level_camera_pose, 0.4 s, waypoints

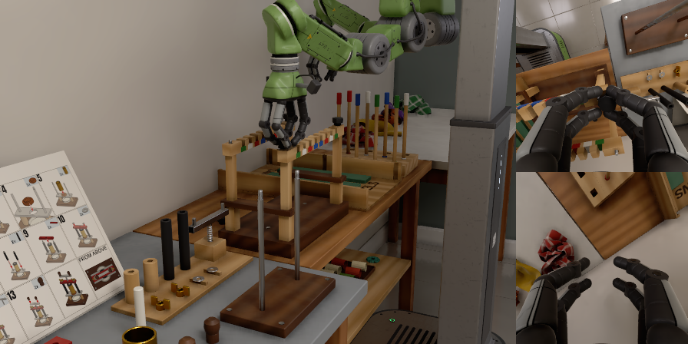R 234 264 2264, -3 100 -2, -90 -3 -44, 33, tips 18 -25 147, 18 25 147, -18 24 146, -18 -25 147. L 53 283 1283, 0 100 1, -71 1 -70, 4, tips 19 13 144, 18 -7 142, -18 -7 142, -18 10 143. Base. Camera 1301, 0 26 96, 100 2 0
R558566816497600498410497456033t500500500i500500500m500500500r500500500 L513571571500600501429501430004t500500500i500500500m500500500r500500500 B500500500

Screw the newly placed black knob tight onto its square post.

R558566816497600498410496456033t500499500m500499501r500501500 L513571571500600501508501400016t499504502i500492503m500492503r500506503
